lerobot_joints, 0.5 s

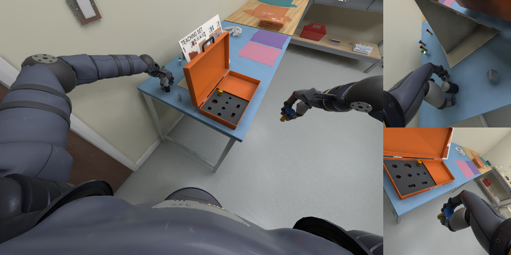R joints 100 79 -97 129 -115 65 -130, 470 -300 172, 0 0 -100, 100 8 0, 10, tips 15 31 124, 25 57 126, 6 55 125, -10 43 56, -22 42 51. L joints 91 36 -115 67 84 -32 17, 711 249 38, 3 8 -100, -93 35 0, 54, tips 15 -13 124, 24 -81 125, 6 -81 125, -10 -40 66, -21 -39 59. Torso joints 651. Base. Head 9 57. Camera 119 11 549, 53 8 -84, 15 -99 0
{"right_j1.pos": 99.6, "right_j2.pos": 79.4, "right_j3.pos": -97.0, "right_j4.pos": 128.7, "right_j5.pos": -114.5, "right_j6.pos": 65.3, "right_j7.pos": -129.7, "right_grip.pos": 10, "right_thumb_x.pos": 15.2, "right_thumb_y.pos": 31.4, "right_thumb_z.pos": 124.5, "right_index_x.pos": 24.9, "right_index_y.pos": 56.9, "right_index_z.pos": 126.1, "right_middle_x.pos": 5.8, "right_middle_y.pos": 55.3, "right_middle_z.pos": 125.2, "right_ring_x.pos": -10.1, "right_ring_y.pos": 43.0, "right_ring_z.pos": 55.8, "right_little_x.pos": -21.8, "right_little_y.pos": 41.9, "right_little_z.pos": 51.1, "left_j1.pos": 90.9, "left_j2.pos": 35.8, "left_j3.pos": -115.1, "left_j4.pos": 66.6, "left_j5.pos": 84.5, "left_j6.pos": -32.4, "left_j7.pos": 17.1, "left_grip.pos": 56, "left_thumb_x.pos": 15.0, "left_thumb_y.pos": -12.6, "left_thumb_z.pos": 124.2, "left_index_x.pos": 23.7, "left_index_y.pos": -81.3, "left_index_z.pos": 125.0, "left_middle_x.pos": 6.0, "left_middle_y.pos": -81.2, "left_middle_z.pos": 125.1, "left_ring_x.pos": -10.0, "left_ring_y.pos": -40.1, "left_ring_z.pos": 65.8, "left_little_x.pos": -21.3, "left_little_y.pos": -38.7, "left_little_z.pos": 59.3, "t1.pos": 650.9, "forward.pos": 0.0, "left.pos": 0.0, "turn_left.pos": 0.0, "pan.pos": 8.6, "tilt.pos": 57.3}

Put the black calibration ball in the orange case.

{"right_j1.pos": 99.7, "right_j2.pos": 79.4, "right_j3.pos": -97.0, "right_j4.pos": 128.7, "right_j5.pos": -114.5, "right_j6.pos": 65.3, "right_j7.pos": -129.7, "right_grip.pos": 0, "right_thumb_x.pos": 17.4, "right_thumb_y.pos": 42.2, "right_thumb_z.pos": 121.5, "right_index_x.pos": 23.0, "right_index_y.pos": 49.9, "right_index_z.pos": 123.8, "right_middle_x.pos": 6.6, "right_middle_y.pos": 52.5, "right_middle_z.pos": 123.9, "right_ring_x.pos": -10.0, "right_ring_y.pos": 42.6, "right_ring_z.pos": 55.9, "right_little_x.pos": -21.3, "right_little_y.pos": 41.4, "right_little_z.pos": 51.4, "left_j1.pos": 91.0, "left_j2.pos": 35.9, "left_j3.pos": -115.2, "left_j4.pos": 66.7, "left_j5.pos": 84.3, "left_j6.pos": -32.4, "left_j7.pos": 17.3, "left_grip.pos": 43, "left_thumb_x.pos": 15.0, "left_thumb_y.pos": -19.6, "left_thumb_z.pos": 124.3, "left_index_x.pos": 23.7, "left_index_y.pos": -74.6, "left_index_z.pos": 125.1, "left_middle_x.pos": 6.0, "left_middle_y.pos": -73.9, "left_middle_z.pos": 125.1, "left_ring_x.pos": -10.0, "left_ring_y.pos": -40.2, "left_ring_z.pos": 65.3, "left_little_x.pos": -21.0, "left_little_y.pos": -38.6, "left_little_z.pos": 59.0, "t1.pos": 651.0, "forward.pos": 0.0, "left.pos": 0.0, "turn_left.pos": 0.0, "pan.pos": 8.6, "tilt.pos": 57.3}
